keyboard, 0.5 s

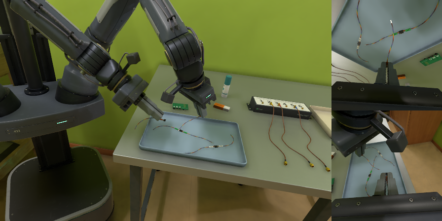R 4 322 496, 80 56 -22, -26 0 -96, 4. L 139 338 551, 39 88 26, -55 1 83, 4. Camera 416, 4 53 85, 100 -8 0

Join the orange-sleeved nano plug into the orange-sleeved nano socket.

R> d4 f1 s1 x4 L> a18 r5 s24 q43 x4
